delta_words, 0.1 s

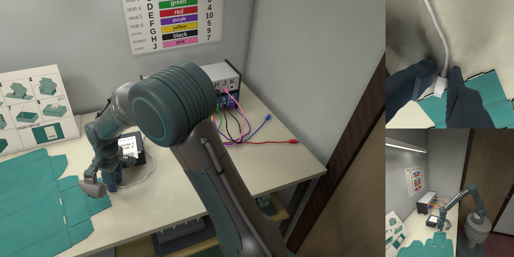R -286 710 503, -12 99 -3, -22 -6 -97, 20. Base. Camera 724, -1 67 75, 100 2 0

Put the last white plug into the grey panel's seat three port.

R down 3 away 1 tipnear 1 open 1 B500500500
